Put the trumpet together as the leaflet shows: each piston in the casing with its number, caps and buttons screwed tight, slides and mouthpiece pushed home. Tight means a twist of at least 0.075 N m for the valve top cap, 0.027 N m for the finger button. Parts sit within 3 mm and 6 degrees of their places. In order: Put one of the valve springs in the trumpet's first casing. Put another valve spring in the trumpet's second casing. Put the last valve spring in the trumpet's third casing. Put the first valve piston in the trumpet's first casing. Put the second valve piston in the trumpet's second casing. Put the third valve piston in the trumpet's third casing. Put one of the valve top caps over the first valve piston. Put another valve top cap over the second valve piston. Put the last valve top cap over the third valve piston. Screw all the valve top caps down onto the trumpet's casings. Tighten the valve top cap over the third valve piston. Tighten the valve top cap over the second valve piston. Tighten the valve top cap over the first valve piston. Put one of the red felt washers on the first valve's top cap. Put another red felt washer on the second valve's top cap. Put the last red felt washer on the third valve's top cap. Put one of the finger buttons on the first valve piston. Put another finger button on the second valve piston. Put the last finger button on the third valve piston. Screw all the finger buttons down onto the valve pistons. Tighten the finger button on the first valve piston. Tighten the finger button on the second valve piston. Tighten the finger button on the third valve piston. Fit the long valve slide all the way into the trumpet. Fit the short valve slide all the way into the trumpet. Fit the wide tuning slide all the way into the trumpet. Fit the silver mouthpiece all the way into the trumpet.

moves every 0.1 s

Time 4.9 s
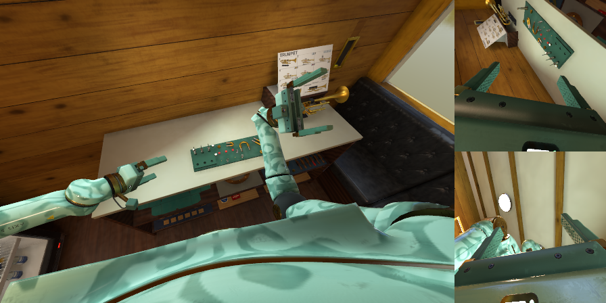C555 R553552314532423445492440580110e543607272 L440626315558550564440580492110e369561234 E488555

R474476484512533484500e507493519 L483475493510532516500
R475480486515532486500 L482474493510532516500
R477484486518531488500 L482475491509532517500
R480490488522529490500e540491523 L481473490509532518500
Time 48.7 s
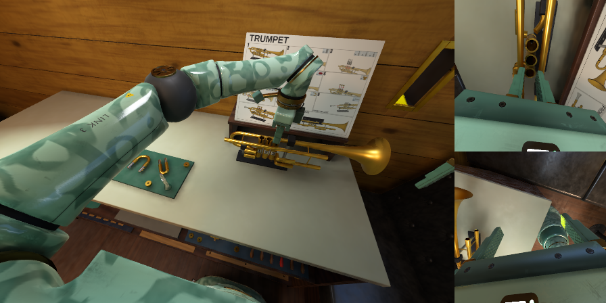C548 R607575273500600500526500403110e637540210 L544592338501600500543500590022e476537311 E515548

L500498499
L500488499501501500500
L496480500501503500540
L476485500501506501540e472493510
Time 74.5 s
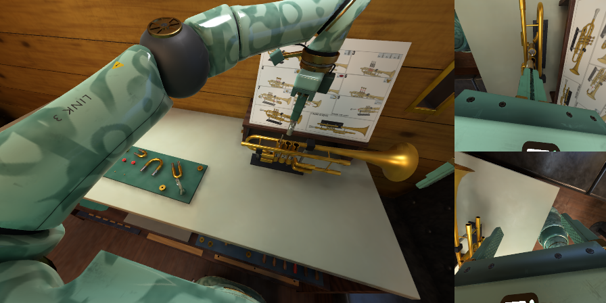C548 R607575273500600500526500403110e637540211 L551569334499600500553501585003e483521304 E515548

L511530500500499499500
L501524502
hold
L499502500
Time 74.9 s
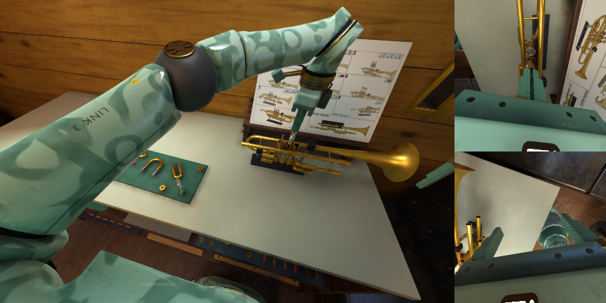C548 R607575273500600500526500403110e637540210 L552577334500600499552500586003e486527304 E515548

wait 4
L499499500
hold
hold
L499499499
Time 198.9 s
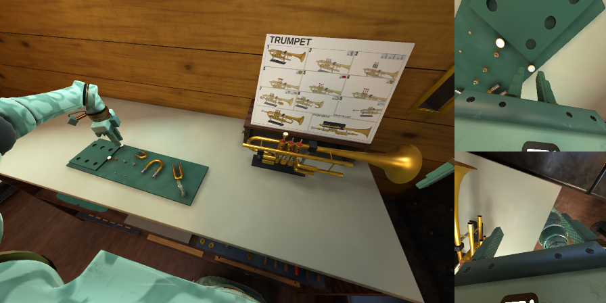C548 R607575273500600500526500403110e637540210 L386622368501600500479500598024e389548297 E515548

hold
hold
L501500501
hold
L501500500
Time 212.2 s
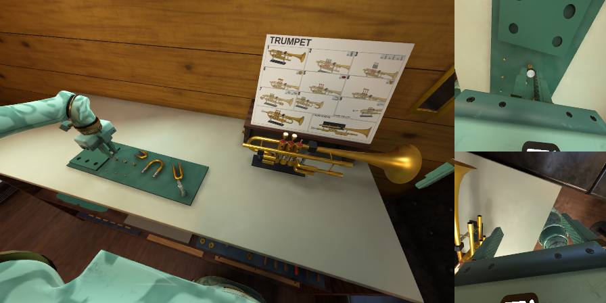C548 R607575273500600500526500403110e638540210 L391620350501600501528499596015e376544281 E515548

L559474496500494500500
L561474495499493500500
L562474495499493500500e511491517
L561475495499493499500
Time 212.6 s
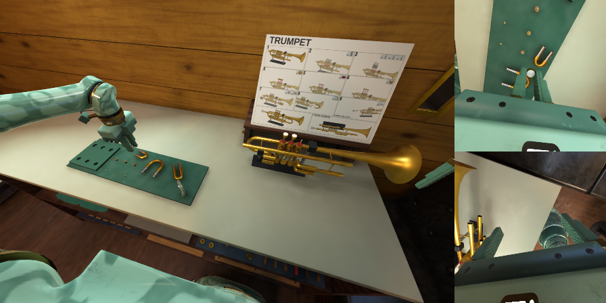C548 R607575273500600500526500403110e637540210 L417609348500600501518499598015e378541285 E515548

L562475495500493499500
L562475495500493500500
L562474495500493500500
L561475495499494500500
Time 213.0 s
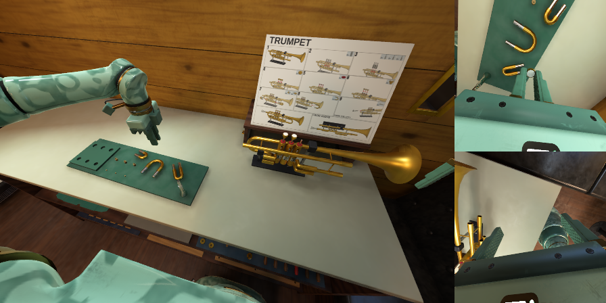C548 R607575273500600500526500403110e637540210 L443598345500600501507499600015e387538295 E515548

L562474495499494499500
L561474496500493499500
L560474495500493500500
L561474495500493500500
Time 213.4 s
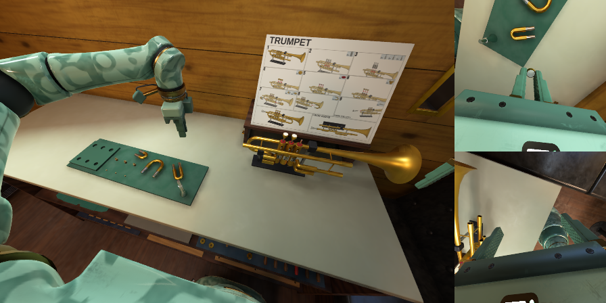C548 R607575273500600500526500403110e637540210 L467589343500600500498500600015e403534307 E515548

L561475495500493500500
L561475495500493499500
L560474495501494499500
L560474495501494500500
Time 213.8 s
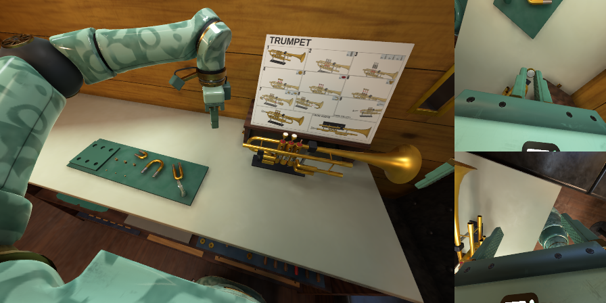C548 R607575273500600500526500403110e637540210 L496576340500600500487500599015e425528316 E515548

L560474495500493500500
L558476496500493499500
L544486497501495499500
L528496498501497499500
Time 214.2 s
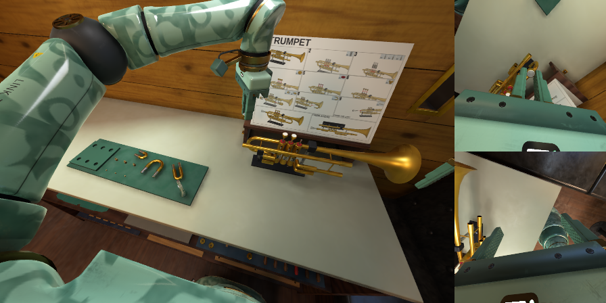C548 R607575273500600500526500403110e637540210 L518569338499600500478500598015e447522316 E515548

L513500499
hold
hold
L499500500
hold
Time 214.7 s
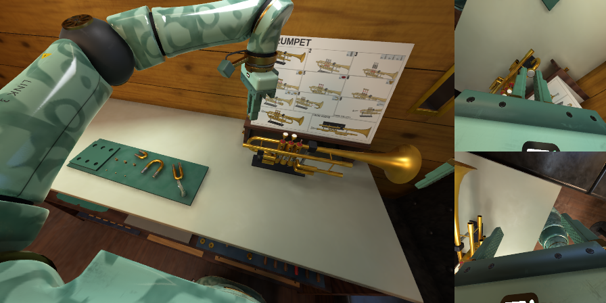C548 R607575273500600500526500403110e637540210 L520569338500600500477500597015e451522316 E515548

hold
B500497500
B500489500
B499479500
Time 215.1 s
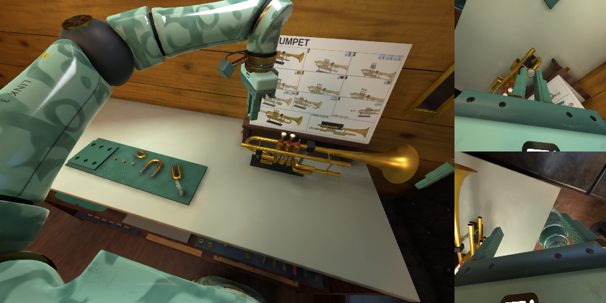C548 R607575273501600500526500403110e637540210 L520569338501600500477500597015e451522316 E515548

B499470500
B499462499
B499456499
B499454500
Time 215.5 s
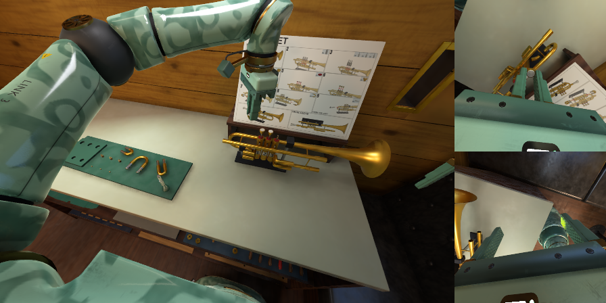C548 R607575273500600500526500403110e635540211 L520569338500600500477500597015e448522317 E515548

B499455500
B499459500
B499465500
B499474500
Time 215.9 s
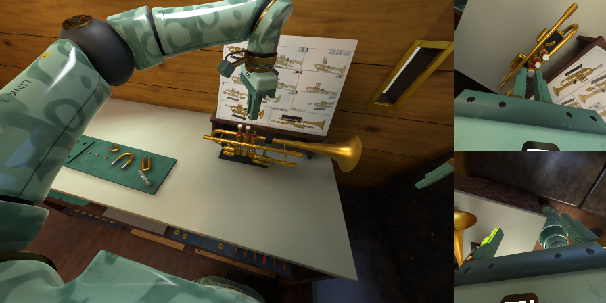C548 R606575273500600500526500403110e636540211 L520569338500600500477500597015e449522317 E515548

B499485499
hold
hold
hold
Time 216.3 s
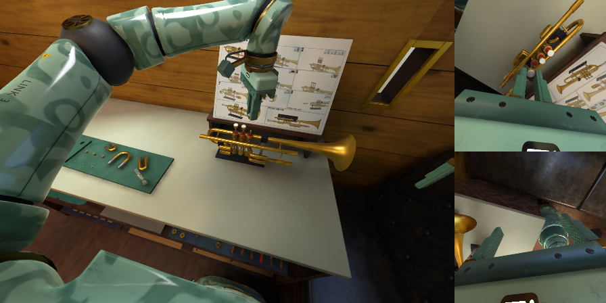C548 R607575273500600500526500403110e638540210 L520569338500600500477500597015e451522316 E515548

hold
hold
hold
hold
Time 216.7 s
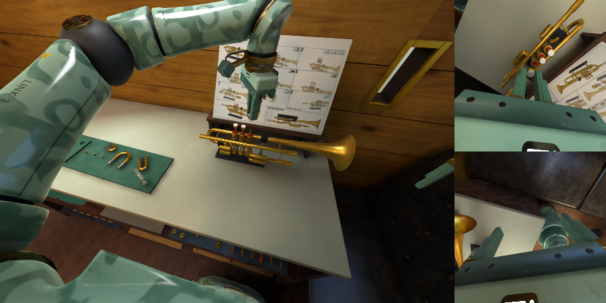C548 R607575273500600500526500403110e637540210 L520569338500600500477500597015e451522316 E515548

L503510506
L507520512500501500500
L507525512
L505523509500501499500
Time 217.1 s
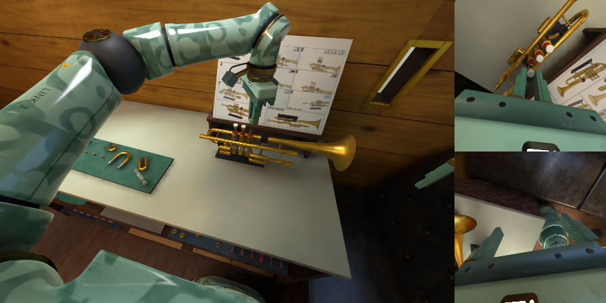C548 R607575273500600500526500403110e637540210 L522576342500600500478500598015e454526316 E515548

L502514504
L501505501
hold
hold
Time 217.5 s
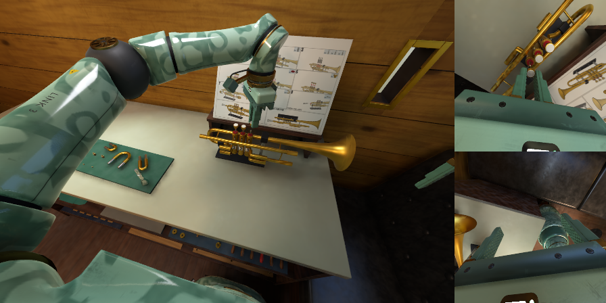C548 R607575273500600500526500403110e637540210 L523580344501600500479501598015e455529317 E515548

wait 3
L500499499
hold
L500499499
hold
hold
L499503499
L498507498
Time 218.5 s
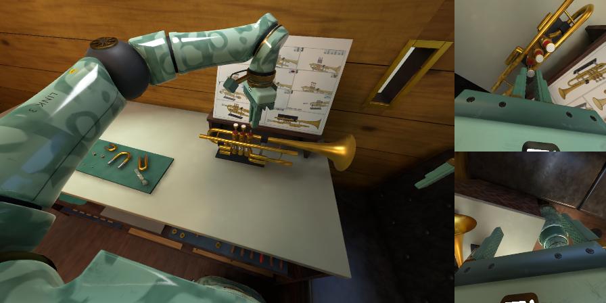C548 R607575273500600500526500403110e637540210 L523580343501600500479501598015e455529317 E515548

L498507499
L499504500
L500504500
L500504499
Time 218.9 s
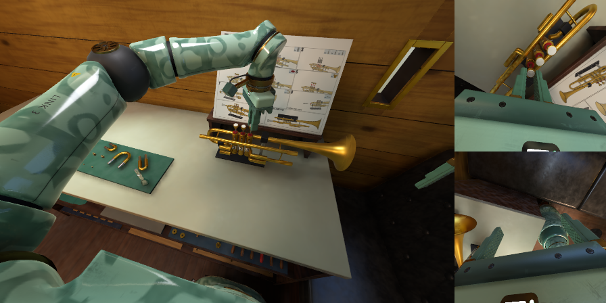C548 R607575273500600500526500403110e637540210 L523583343501600500479501598015e454531317 E515548

L499504499
L499503500501504500500
L500502499501522500500
L500500498500542500500
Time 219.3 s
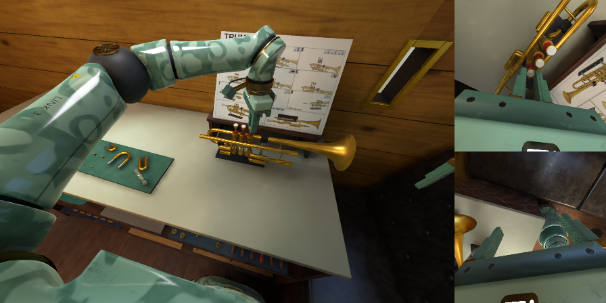C548 R607575273500600500526500403110e637540210 L523584343501600500485500599015e454531317 E515548

L500500498500551500500
L499500498500549499500
L499500498500531499500
L499500499500511500500
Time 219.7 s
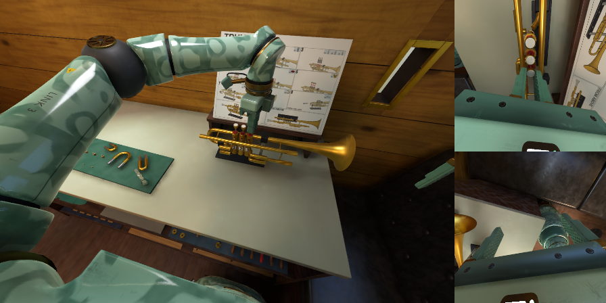C548 R607575273500600500526500403110e637540210 L523584342501600500554499584015e453528317 E515548

hold
hold
hold
hold
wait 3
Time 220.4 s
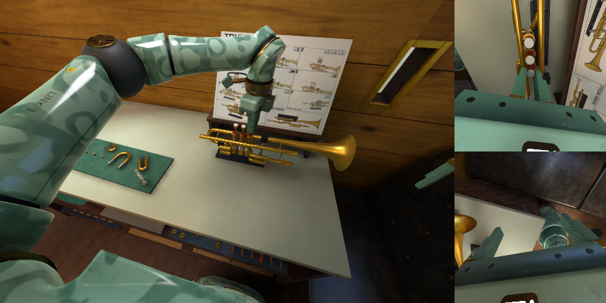C548 R607575273500600500526500403110e637540210 L523584342501600500555499583015e453528317 E515548

L500501500500500500510
L500501500500500500506
hold
hold
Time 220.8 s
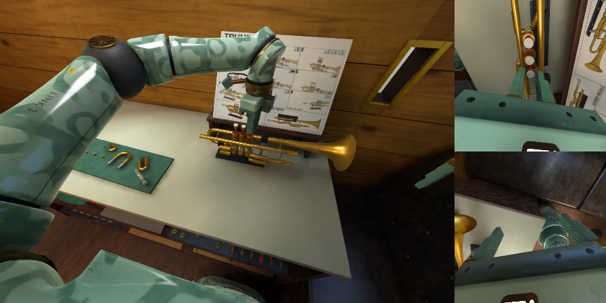C548 R607575273500600500526500403110e637540210 L523585342501600500555500583021e454528317 E515548

L500499500500491500500
L500500502500474500500
L497501505500471500500e498507501
L490500506500484500500e492506502
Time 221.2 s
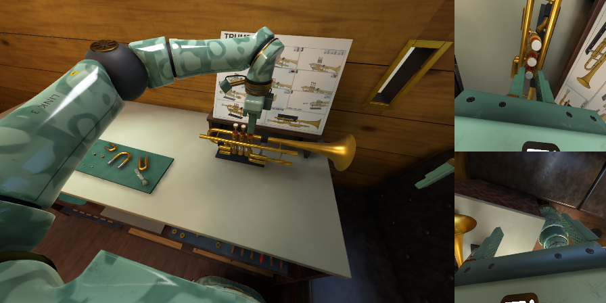C548 R607575273500600500526500403110e637540210 L522585344501600500528500596021e453530317 E515548

L481500507
L474500507
L469500508
L468500509
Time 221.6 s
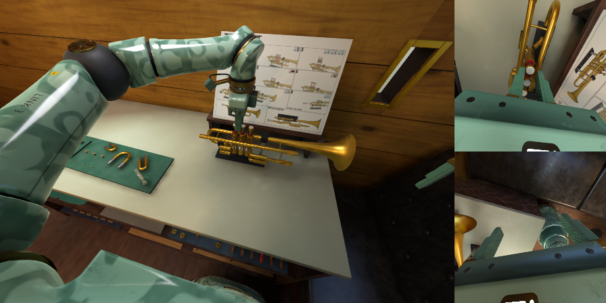C548 R607575273500600500526500403110e637540210 L511585347501600500527500596021e444530318 E515548

L474500504
L486499496
L502499491
L518499490
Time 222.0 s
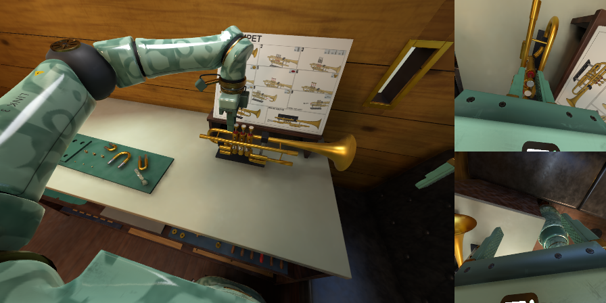C548 R607575273500600500526500403110e638540210 L507585346501600500526499596022e438530318 E515548

L529499490
L533499489
L532499489
L532499489
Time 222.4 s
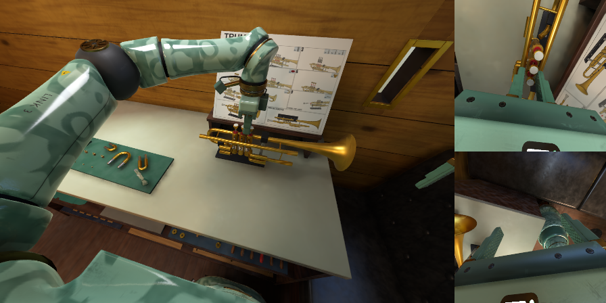C548 R607575273500600500526500403110e637540210 L521585342501600500527500596022e450530317 E515548

L525499494
L515499501
L498499507
L481500509
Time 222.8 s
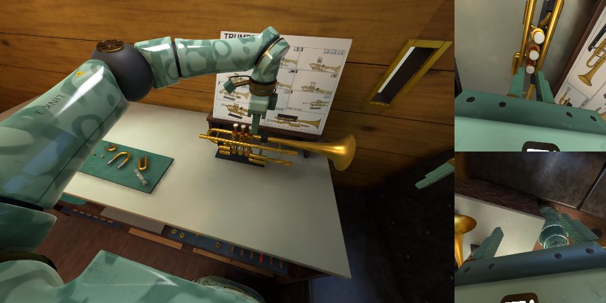C548 R607575273500600500526500403110e637540210 L524585343501600500527500596021e456530317 E515548

L471500509
L468500509
L468500509
L468500509
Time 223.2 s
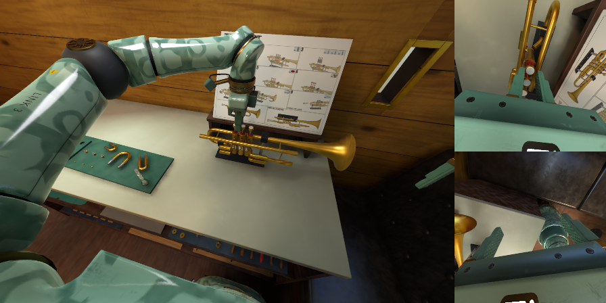C548 R607575273500600500526500403110e637540210 L511585347501600500527500596022e444530318 E515548

L474500504
L486499496
L502499491
L519499490
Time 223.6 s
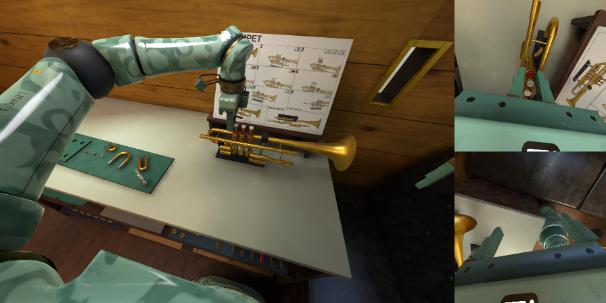C548 R607575273500600500526500403110e638540210 L507585346501600500527499596022e438529318 E515548

L529499490e525504501
L533499489
L532499489
L532499489
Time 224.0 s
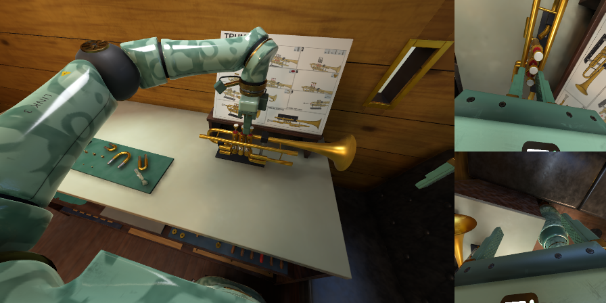C548 R607575273500600500526500403110e637540210 L520585342501600500527500596022e450530318 E515548

L526499493
L515499501
L499499507
L481500510
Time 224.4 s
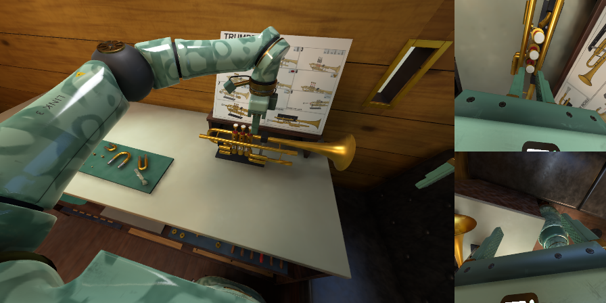C548 R607575273500600500526500403110e637540210 L524585343501600500527500596021e456530317 E515548

L471500509
L467500509
L474500507
L487500504
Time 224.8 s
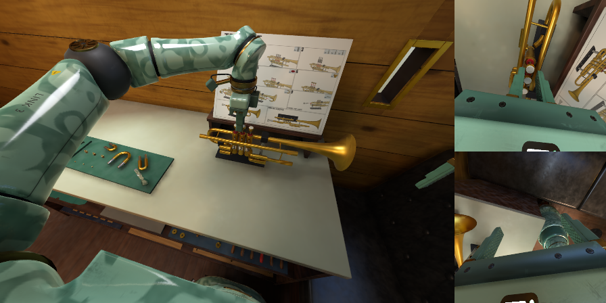C548 R607575273500600500526500403110e638540210 L513585346501600500527500596021e445530318 E515548

hold
hold
hold
L486499503
